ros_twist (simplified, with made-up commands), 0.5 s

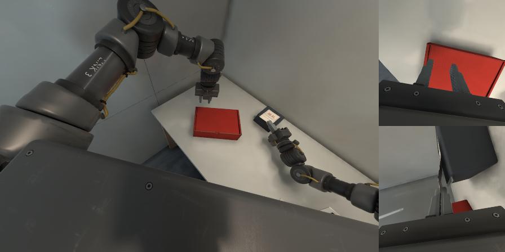R 592 -337 96, 92 37 -12, -11 -4 -99, 0. L 600 44 177, 17 3 -99, 13 -99 0, 36. Base. Camera 116 16 705, 50 12 -86, 23 -97 0

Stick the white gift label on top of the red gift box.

right_twist: {linear: {x: 0.021, y: -0.016, z: 0.100}, angular: {x: 0.08, y: 0.10, z: -0.01}}
right_gripper: {position: 0.000}
left_twist: {linear: {x: 0.000, y: 0.000, z: 0.000}, angular: {x: 0.00, y: 0.00, z: 0.00}}
left_gripper: {position: 0.036}
cmd_vel: {linear: {x: 0.000, y: 0.000}, angular: {z: 0.000}}
